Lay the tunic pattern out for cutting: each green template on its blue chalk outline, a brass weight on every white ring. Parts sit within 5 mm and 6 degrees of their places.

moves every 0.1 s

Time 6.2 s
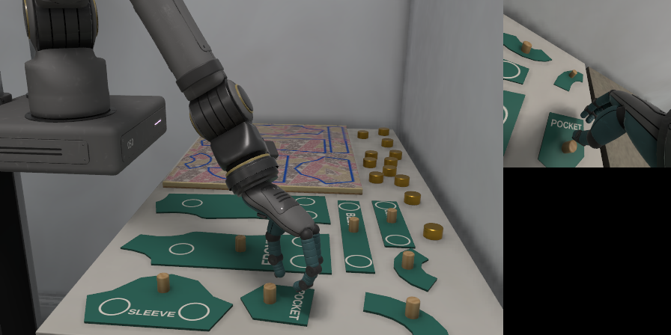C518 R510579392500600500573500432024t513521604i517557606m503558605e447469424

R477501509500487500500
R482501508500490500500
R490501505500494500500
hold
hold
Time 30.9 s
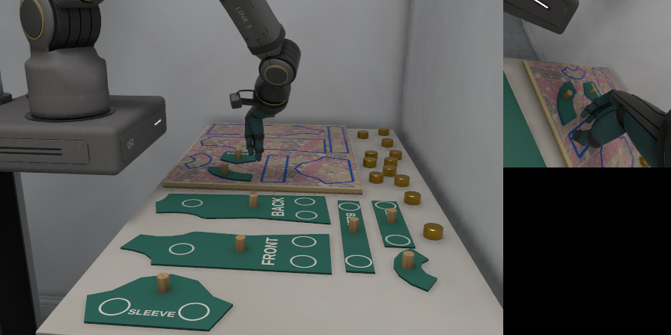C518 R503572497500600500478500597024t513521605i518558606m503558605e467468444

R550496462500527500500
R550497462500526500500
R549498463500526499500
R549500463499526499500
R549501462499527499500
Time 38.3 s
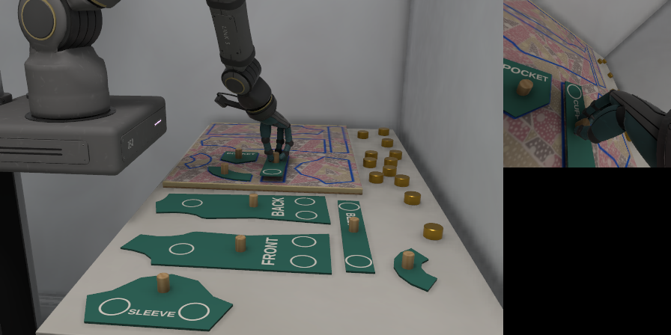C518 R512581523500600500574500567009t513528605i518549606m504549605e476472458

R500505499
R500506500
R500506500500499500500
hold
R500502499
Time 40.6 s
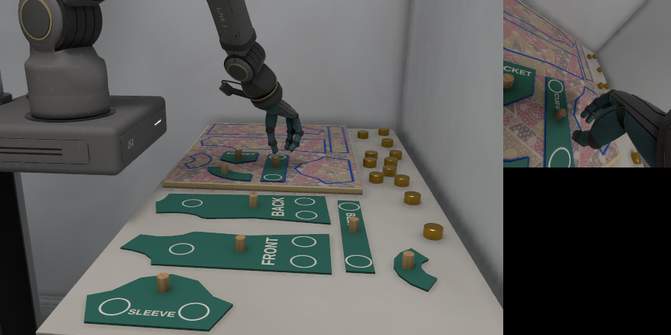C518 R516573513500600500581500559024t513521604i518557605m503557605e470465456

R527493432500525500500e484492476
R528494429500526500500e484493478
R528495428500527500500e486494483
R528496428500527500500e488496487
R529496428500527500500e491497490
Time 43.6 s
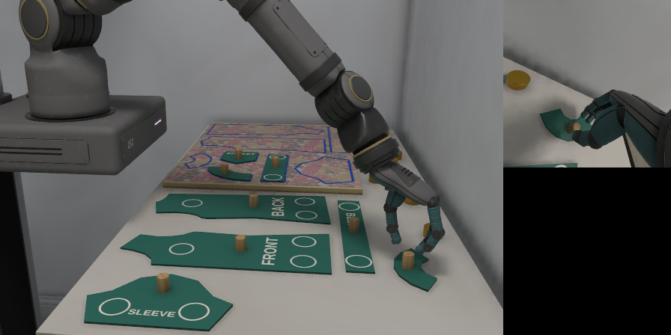C518 R554580416500600500581500441024t513521604i518557605m503557605e475481443

R500516501
R500518500t500502500i500497500m500497500
R500514500t500504500i500495500m500495500
R500510500i500495500m500495500
Rt500504500i500495500m500495500
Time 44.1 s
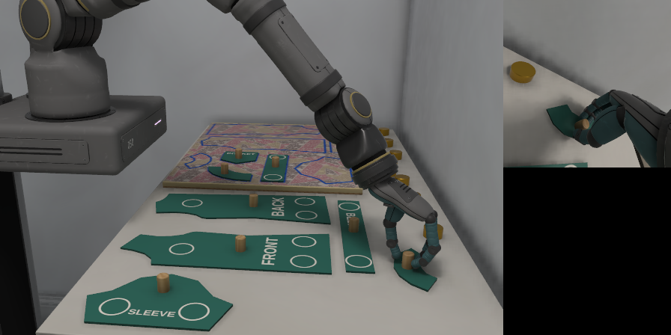C518 R554586416500600500581500441017t513524604i518553605m503553605e477485445

Rt500503500i500495500m500495500
R500501500t500503500i500495500m500495500
Rt500504500i500494500m500495500
Rt500501499i500498499m500499499
R500499500t500506498i500497498m500499498
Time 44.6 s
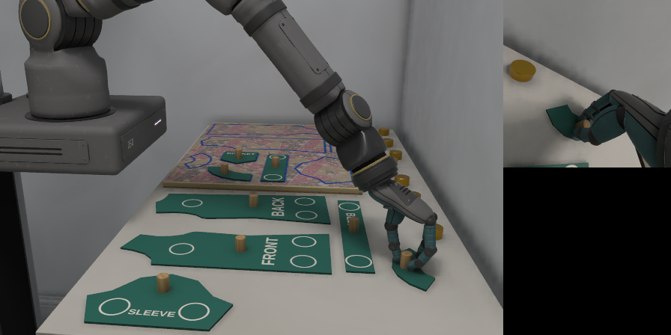C518 R554587416500600500581500441010t513525605i518548606m503548606e477485445

R500492500t501509497i500496497m500498498
R500482500i500496498
R499473499
R499470499t500507498i499495499
R500476500
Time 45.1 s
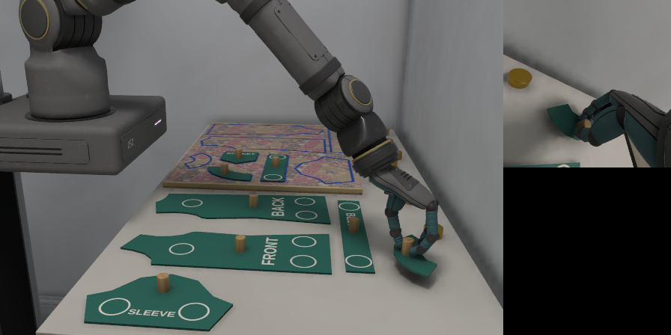C518 R554580416500600500581500441009t513527604i518548605m503549605e475481444

hold
hold
hold
hold
R498493501500499500500
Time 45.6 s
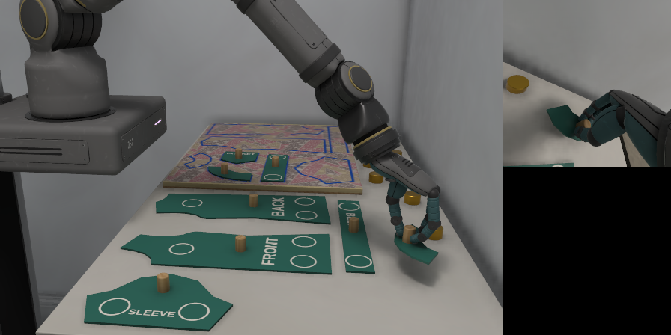C518 R554577416500600500581500441009t513527604i517548605m503549605e473479443

R496487504500496500500
R491485512500491500500
R486488520500485500500
R481492528500480500500
R478495532500476500500
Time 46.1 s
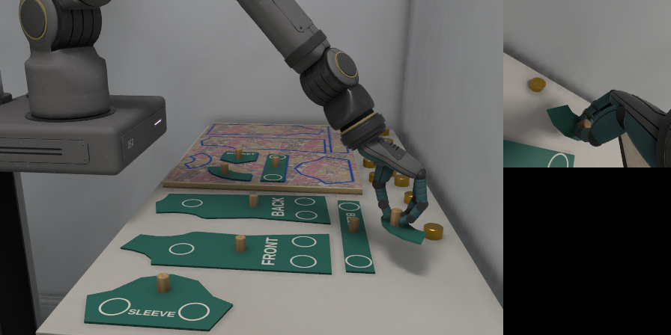C518 R551572421500600500588500452009t513527604i517548605m503549605e470472444

R475497534500474500500e484480500
R473497535501474501500e477485484
R473497536501474501500e472490472
R474496535501473500500e473493473
R475496536500473500500
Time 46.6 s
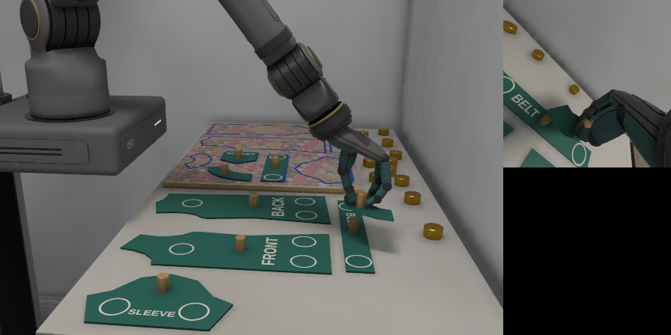C518 R540571436500600500599500489009t513527604i517548605m503549605e462466439

R475497535500473500500
R475497535500473500500
R475498535501473500500
R475498535501473500500
R475498535501473500500
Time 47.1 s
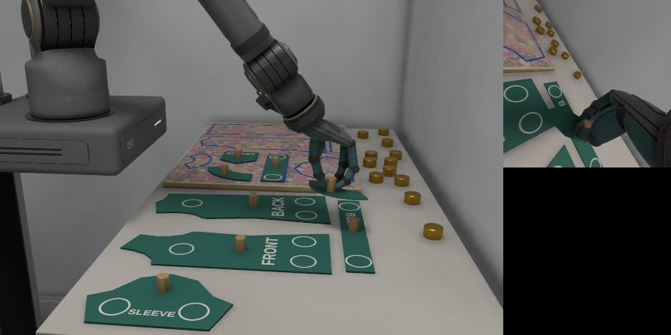C518 R530570450500600500597500526009t513527604i517548605m503549605e455465434

R475498535500473500500
R475498535500473500500
R475499535500474500500
R475499535500474500500
R475499534500474500500
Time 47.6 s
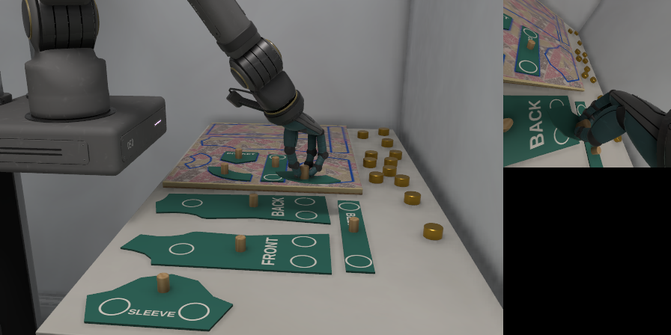C518 R520569464501600499581500559009t513527604i517548605m503549605e452463433

R475499535501473501500
R475499535501473501500
R475499535501473501500
R475500534500474500500
R475500535500474500500
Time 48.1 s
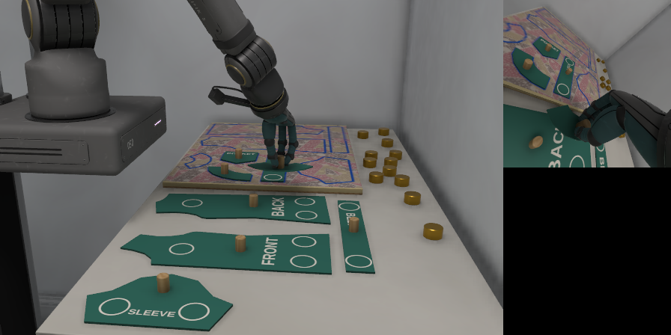C518 R510569478500600500554500584009t513527604i517548605m503549605e453462435

R476500535500473500500
R475500535500473500500
R475500534500473500500
R475501534500474500500
R475501534500474501500e514499517
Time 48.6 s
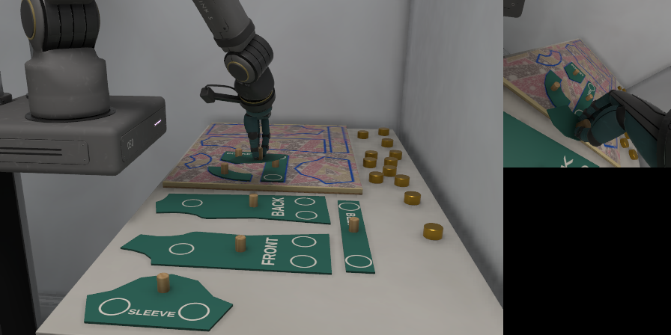C518 R501569492501600500521500598009t513527604i517548605m503549605e456461439

R475501535500474501500e515499519
R475501535500473501500
R475501535501473500500
R475502535501473500500
R476502535500474500500
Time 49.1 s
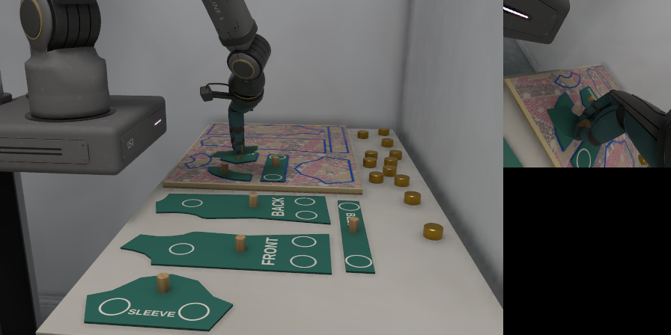C518 R491570506500600500484500599009t513527604i517548605m503549605e462462446

R475502535500474500500
R475502535500474500500
R475502534500473500500
R475502534500473500500
R475503534500473501500
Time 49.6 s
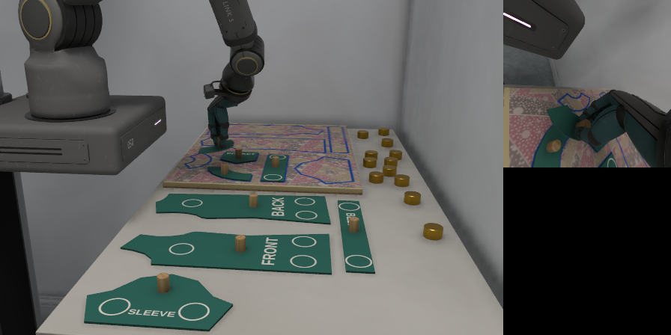C518 R481571520500600500450500586009t513527604i517548605m503549605e469464456

R476503535500474501500
R476505534500474500500
R476507533501475500500
R479514528501478500500
R483520522501483500500
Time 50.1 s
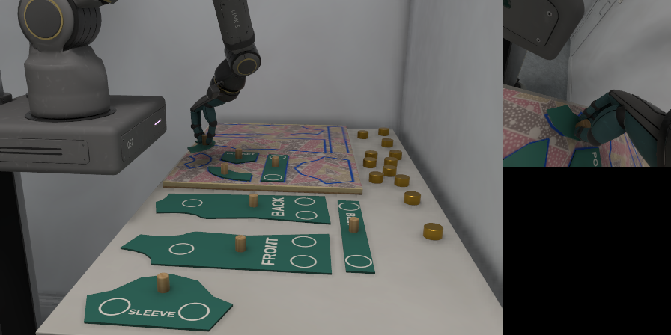C518 R472575533500600500424500565009t513527604i517548605m503549605e475469468

R490523514500489500500
R494522507
R498517503
R499511500
hold
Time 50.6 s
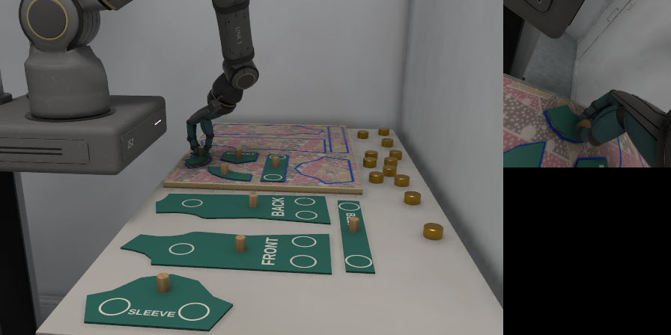C518 R470582536500600500419500559009t513527604i517548605m503549605e479475474

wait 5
R501499499
hold
hold
R500499499
hold
hold
R500501499
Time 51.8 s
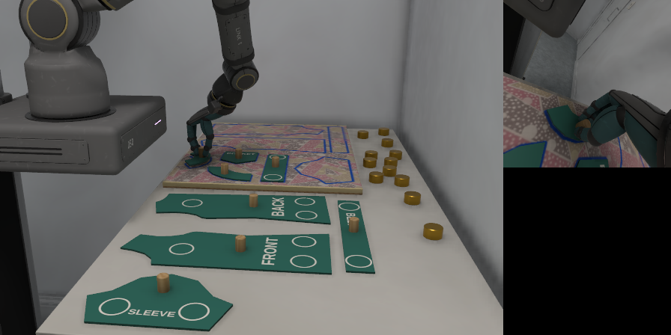C518 R470582536500600500419500559009t513527604i517548605m503549605e479476474

R500503499
R500504499
R500504500
hold
Rt501505499i500496498
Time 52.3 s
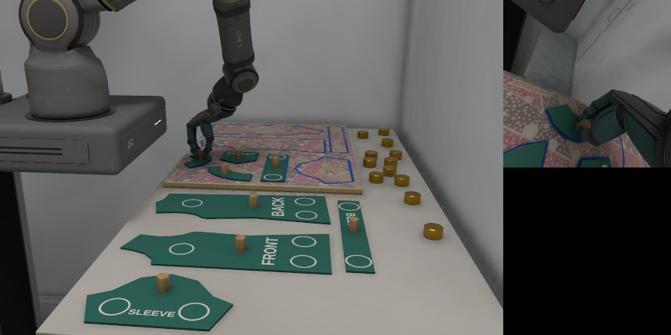C518 R470584536500600500419500559009t513527604i517548605m503549605e480477474

R500499499t500502500i500499500m500499500
R500498499500501500500t500499500i500501500m500501500
Rt500499500i500502500m500502500
Rt500498500i500502500m500502500
Rt500498500i500503500m500503500
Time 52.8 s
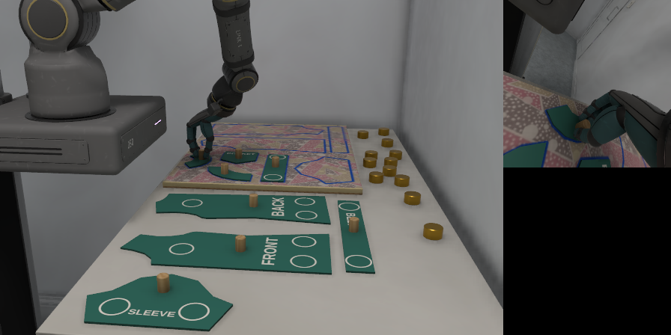C518 R470583536500600500420500560014t513525604i518550605m503551605e480476474

Rt500495500i500506500m500506500
Rt500496500i500507500m500506500
Rt500498500
hold
R500495499
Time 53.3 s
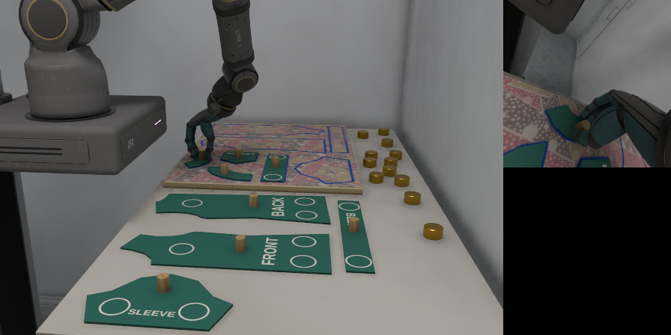C518 R470583536500600500420500560024t512521604i518558605m503557605e480476474

R500487499
R501476497
R502465495500501500500e484473491
R506465485500505500500e481471483
R511474470500510500500e481474473
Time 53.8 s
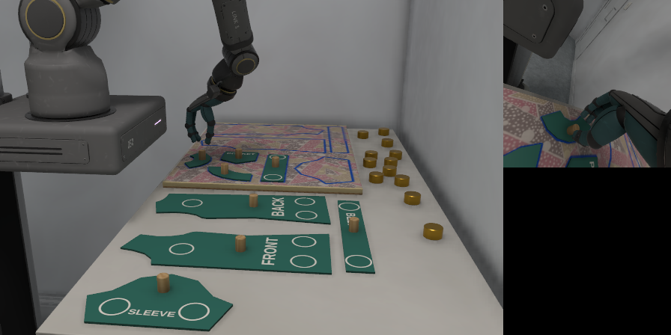C518 R471573534500600500422500562024t512521604i518558605m503557605e475469472

R517484455500516500500e481479463
R521491442500520500500e479483456
R524493435500523500500e476485454
R525494432500524500500e473487456
R525495431500524501500e472489460
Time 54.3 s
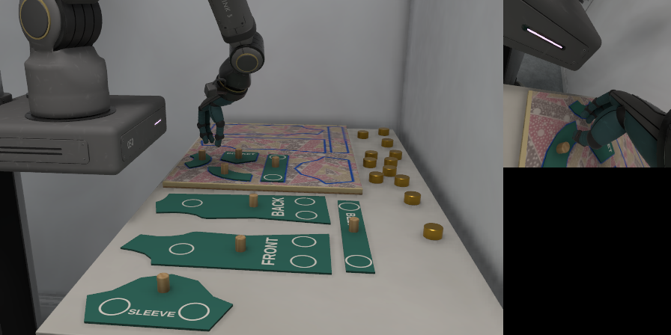C518 R480569511500600500442500581024t512521604i518558605m503557605e467462455

R525496431500524501500
R525496430500525500500
R525497430500525500500
R525498430499525500500
R526498431499524500500
